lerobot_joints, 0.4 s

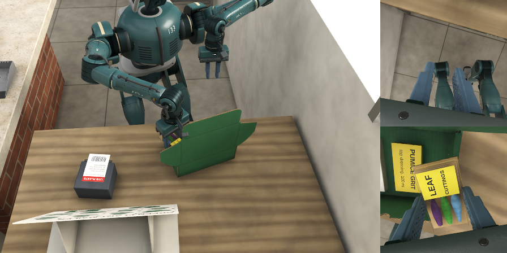R joints 113 16 -109 62 115 -89 24, 564 -102 127, 0 0 -100, 32 -95 0, 51. L joints 141 43 -112 121 121 -80 55, 360 145 187, 16 -4 -99, -26 -97 0, 26. Torso joints 265. Base. Camera 1232 -334 1061, -58 26 -77, 38 92 2
{"right_j1.pos": 112.5, "right_j2.pos": 15.5, "right_j3.pos": -109.2, "right_j4.pos": 62.3, "right_j5.pos": 115.2, "right_j6.pos": -89.5, "right_j7.pos": 24.5, "right_grip.pos": 46, "left_j1.pos": 141.5, "left_j2.pos": 43.2, "left_j3.pos": -112.4, "left_j4.pos": 121.1, "left_j5.pos": 120.7, "left_j6.pos": -80.3, "left_j7.pos": 54.9, "left_grip.pos": 24, "t1.pos": 264.5, "forward.pos": 0.0, "left.pos": 0.0, "turn_left.pos": 0.0}

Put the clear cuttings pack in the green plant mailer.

{"right_j1.pos": 107.7, "right_j2.pos": 4.1, "right_j3.pos": -111.5, "right_j4.pos": 53.9, "right_j5.pos": 116.7, "right_j6.pos": -85.1, "right_j7.pos": 44.9, "right_grip.pos": 44, "left_j1.pos": 141.4, "left_j2.pos": 43.1, "left_j3.pos": -112.4, "left_j4.pos": 121.0, "left_j5.pos": 120.8, "left_j6.pos": -80.3, "left_j7.pos": 54.9, "left_grip.pos": 24, "t1.pos": 264.3, "forward.pos": 0.2, "left.pos": -0.1, "turn_left.pos": 0.0}
